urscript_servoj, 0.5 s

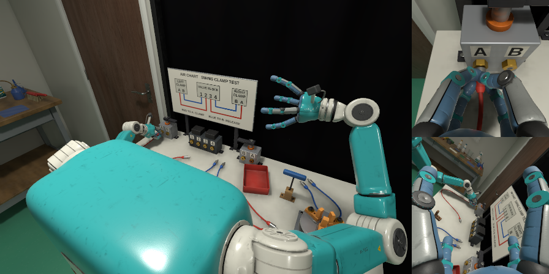R joints 52 43 -3 103 123 -71 68, 423 -138 451, -5 100 -7, 99 4 -14, 126, tips 0 -73 123, 72 0 123, 0 72 123, -72 0 123. L joints 19 33 18 80 -139 55 -62, 589 541 53, 81 1 -58, 42 -70 58, 4, tips 0 2 120, 5 0 123, 0 -15 121, -15 0 122. Torso joints 489. Base. Camera -157 -280 719, 70 45 -55, 52 -85 -4
servoj([0.9034, 0.7441, -0.0539, 1.8063, 2.1471, -1.2419, 1.1804]) # right
rq_move(0) # right
set_thumb([0.000, -0.073, 0.123]) # right
set_index([0.072, 0.000, 0.123]) # right
set_middle([0.000, 0.072, 0.123]) # right
set_ring([-0.072, 0.000, 0.123]) # right
servoj([0.3283, 0.5767, 0.3096, 1.4039, -2.4335, 0.9630, -1.0778]) # left
rq_move(247) # left
set_thumb([0.000, 0.002, 0.120]) # left
set_index([0.005, 0.000, 0.123]) # left
set_middle([0.000, -0.015, 0.121]) # left
set_ring([-0.015, 0.000, 0.122]) # left
set_torso([0.489])
set_base([0.000, 0.000, 0.0000])

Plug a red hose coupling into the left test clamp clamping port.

servoj([0.9079, 0.7393, -0.0592, 1.7893, 2.1461, -1.2471, 1.1715]) # right
servoj([0.3700, 0.5783, 0.2901, 1.3420, -2.4368, 0.9393, -1.0866]) # left
rq_move(255) # left
set_thumb([0.000, -0.027, 0.089]) # left
set_index([-0.037, 0.000, 0.065]) # left
set_middle([0.000, 0.027, 0.075]) # left
set_ring([0.027, 0.001, 0.075]) # left
set_base([0.000, 0.000, 0.0001])
